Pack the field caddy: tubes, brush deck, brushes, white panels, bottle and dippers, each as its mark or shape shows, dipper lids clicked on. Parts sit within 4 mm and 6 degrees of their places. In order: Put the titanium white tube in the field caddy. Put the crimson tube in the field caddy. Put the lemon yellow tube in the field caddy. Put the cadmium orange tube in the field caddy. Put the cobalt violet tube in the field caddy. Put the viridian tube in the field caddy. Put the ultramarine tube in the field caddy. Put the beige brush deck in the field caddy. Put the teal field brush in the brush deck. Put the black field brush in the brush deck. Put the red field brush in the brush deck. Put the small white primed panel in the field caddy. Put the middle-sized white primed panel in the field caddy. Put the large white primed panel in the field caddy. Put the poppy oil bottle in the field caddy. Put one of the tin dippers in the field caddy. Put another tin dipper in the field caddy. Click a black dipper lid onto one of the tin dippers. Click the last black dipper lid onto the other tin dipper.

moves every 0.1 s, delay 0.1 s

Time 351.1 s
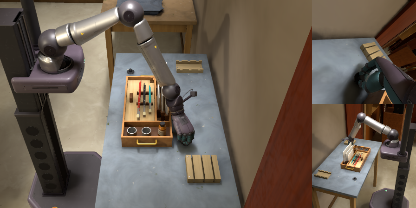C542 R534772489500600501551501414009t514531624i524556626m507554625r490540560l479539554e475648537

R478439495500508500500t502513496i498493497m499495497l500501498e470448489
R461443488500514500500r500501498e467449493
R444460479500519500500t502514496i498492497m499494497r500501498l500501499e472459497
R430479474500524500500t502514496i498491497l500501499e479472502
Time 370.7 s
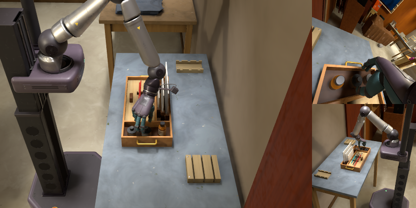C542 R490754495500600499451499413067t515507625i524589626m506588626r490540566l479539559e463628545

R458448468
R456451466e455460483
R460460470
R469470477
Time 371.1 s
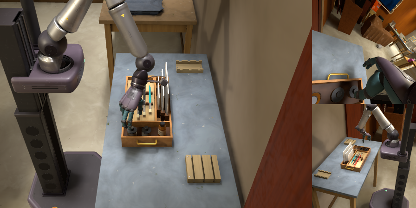C542 R477737485500600500451500413080t515499624i523594626m506594625r490540566l479539559e450614541

R481482486
hold
hold
hold
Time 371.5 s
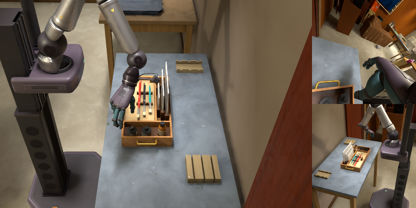C542 R471731480500600500451500413080t515499624i523594626m506594625r490540566l479539559e442608539

hold
hold
hold
hold
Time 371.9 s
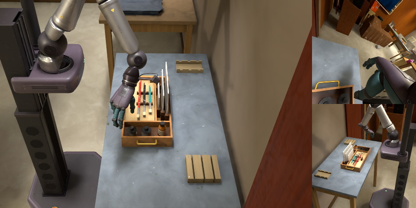C542 R471731480500600500451500413080t515499624i523594626m506594625r490540566l479539559e442608539

hold
hold
hold
hold
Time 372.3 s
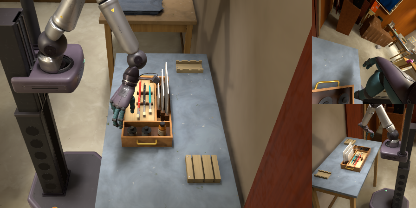C542 R471731480500600500451500413080t515499624i523594626m506594625r490540566l479539559e442608539

done
